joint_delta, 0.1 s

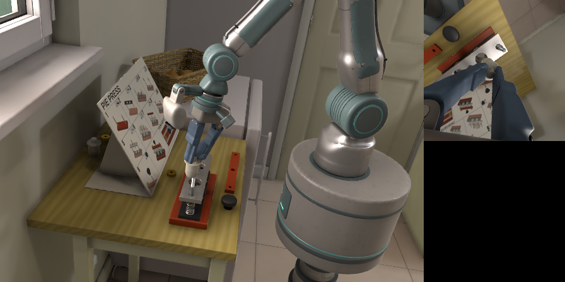R joints -21 13 128 8 28 65, 444 175 175, 17 13 -98, 75 62 21, 14. Torso joints 170. Base. Camera 348 1070 710, 5 -88 -47, -99 -11 11

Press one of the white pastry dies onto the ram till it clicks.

R505499522508485480493 B500500500
